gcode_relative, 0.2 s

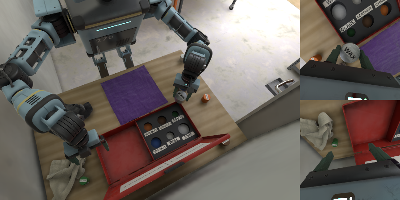R 662 -287 998, 27 1 -96, -3 100 1, 110. L 562 185 955, 18 -18 -97, -69 -72 0, 57. Base. Camera 837 -153 1690, -39 23 -89, 42 91 5

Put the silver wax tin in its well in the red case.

T2 G91 G1 X32.0 Y-10.2 Z-4.4 A0.1 B0.2 C0.0 S46.7
